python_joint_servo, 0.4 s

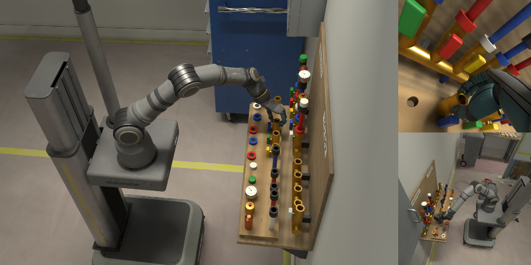R joints -13 45 29 87 -75 56 107, 553 220 81, 6 -3 -100, 89 -45 7, 19, tips 13 24 104, 20 56 105, 5 55 105. Torso joints 452. Base. Camera 516 -925 1348, -15 64 -76, 99 15 -7
arm.servo_j([-0.230, 0.789, 0.511, 1.518, -1.317, 0.975, 1.860])
arm.gripper.move(0.019)
arm.move_thumb(0.013, 0.024, 0.104)
arm.move_index(0.020, 0.056, 0.105)
arm.move_middle(0.005, 0.055, 0.105)
torso.move(0.452)
base.move(0.000, 0.000, 0.000)

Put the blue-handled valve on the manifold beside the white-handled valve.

arm.servo_j([-0.151, 0.668, 0.597, 1.506, -1.221, 1.044, 1.711])
arm.gripper.move(0.004)
arm.move_thumb(0.014, 0.037, 0.101)
arm.move_index(0.019, 0.049, 0.103)
arm.move_middle(0.005, 0.049, 0.103)
